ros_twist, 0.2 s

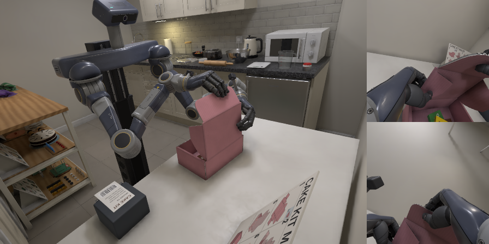R 562 64 286, 78 22 -59, 61 -1 80, 0, tips 16 40 124, 21 52 126, 3 50 125, -13 49 122, -27 49 109. L 600 88 151, -5 -88 -47, -100 6 -2, 3, tips 15 -42 122, 21 -58 124, 4 -60 124, -12 -61 122, -27 -60 109. Base. Camera 943 -572 546, -62 65 -45, 76 65 -11

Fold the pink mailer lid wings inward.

right_twist: {linear: {x: -0.029, y: -0.001, z: -0.033}, angular: {x: -0.01, y: -0.70, z: 0.00}}
right_gripper: {position: 0.000}
right_thumb: {thumb_x: 0.000, thumb_y: 0.000, thumb_z: 0.000}
right_index: {index_x: 0.000, index_y: 0.000, index_z: 0.000}
right_middle: {middle_x: 0.000, middle_y: 0.000, middle_z: 0.000}
right_ring: {ring_x: 0.000, ring_y: 0.000, ring_z: 0.000}
right_little: {little_x: 0.000, little_y: 0.000, little_z: 0.000}
left_twist: {linear: {x: 0.000, y: 0.000, z: 0.000}, angular: {x: 0.00, y: 0.00, z: 0.00}}
left_gripper: {position: 0.000}
left_thumb: {thumb_x: 0.000, thumb_y: 0.000, thumb_z: 0.000}
left_index: {index_x: 0.000, index_y: 0.000, index_z: 0.000}
left_middle: {middle_x: 0.000, middle_y: 0.005, middle_z: -0.004}
left_ring: {ring_x: 0.000, ring_y: 0.000, ring_z: 0.000}
left_little: {little_x: -0.001, little_y: -0.003, little_z: 0.006}
cmd_vel: {linear: {x: 0.000, y: 0.000}, angular: {z: 0.00}}
